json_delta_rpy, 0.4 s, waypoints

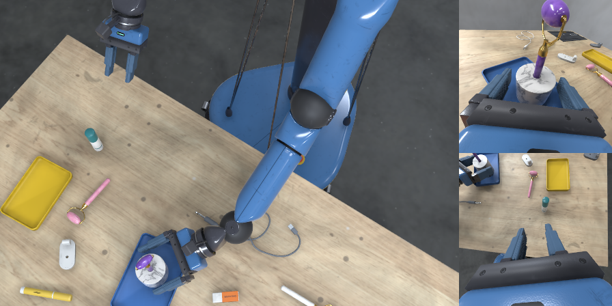R 505 -123 1058, 54 24 -81, 49 -87 7, 40. L 734 245 893, 90 -31 -31, -33 -95 0, 94. Base. Camera 732 550 2213, -23 -28 -93, -75 66 -2

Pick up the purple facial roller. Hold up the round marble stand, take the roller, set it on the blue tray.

{"right": {"position": {"x": 0.3, "y": 0.1, "z": -0.1}}, "left": {"position": {"x": -13.4, "y": 5.0, "z": 4.0}}}
